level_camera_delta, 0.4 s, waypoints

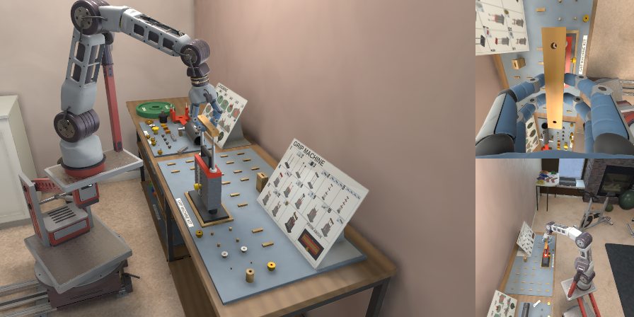R -92 433 1142, 14 99 7, -90 16 -40, 22, tips 18 -18 146, 18 20 146, -18 19 146, -18 -18 145. Base. Camera 798, 2 44 90, 100 -4 0

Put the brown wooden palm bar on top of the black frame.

R500506500500500499485t500525488i500464481m500463480r500535481 B500500500
